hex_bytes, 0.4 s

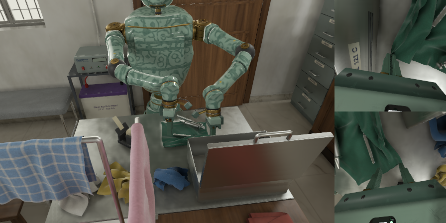R -8 691 802, -1 98 -19, -13 -19 -97, 48. L 187 737 775, 2 94 -34, -4 34 94, 3. Base. Camera 769, -2 59 81, 100 3 0

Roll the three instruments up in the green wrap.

93B67F6AD9487A1AB9785800800800800800800F8B800800800
